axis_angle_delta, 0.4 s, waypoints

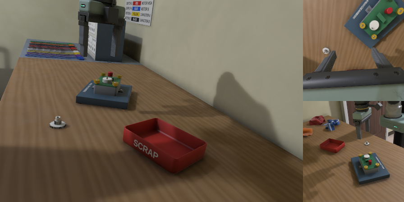R 588 246 160, 0 -1 -100, 92 39 -1, 86. Camera 449 -385 256, 42 85 -32, 91 -40 14

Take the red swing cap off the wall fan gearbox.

position: 5.4 8.3 -2.0; rotation: 0.01 0.00 -1.00 34.2
